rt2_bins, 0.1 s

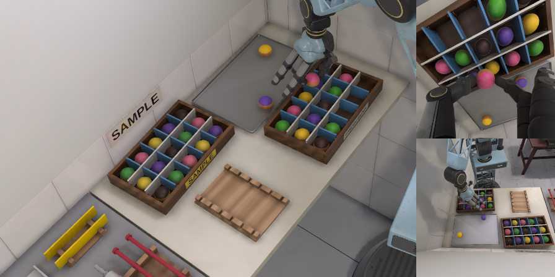R 566 -206 115, 4 4 -100, 59 81 5, 38, tips 0 -32 176, 30 113 167, 0 30 178, -30 117 164. Base. Camera 39 1065 1508, 39 -51 -77, -87 -48 -13

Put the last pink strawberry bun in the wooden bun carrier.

0 112 133 128 128 128 114 216 128 128 128 128 128 128 128 128 128 128 128 128 128 128 128
